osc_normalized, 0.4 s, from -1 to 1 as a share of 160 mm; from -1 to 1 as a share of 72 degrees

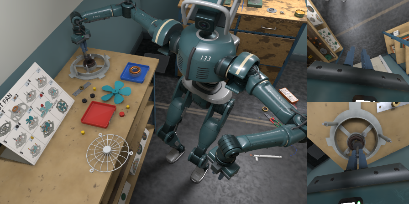R 275 -685 148, 0 0 -100, 99 10 0, 7. L 429 365 149, 0 0 -100, 20 98 0, 20. Base. Camera 903 476 1065, -48 -45 -75, -67 74 -2

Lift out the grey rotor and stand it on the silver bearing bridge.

[0.354, 0.278, 0.035, 0.000, 0.000, 0.000, 1.00, 0.000, 0.000, 0.000, 0.000, 0.000, 0.000, 0.64, 0.000, 0.000, 0.000]
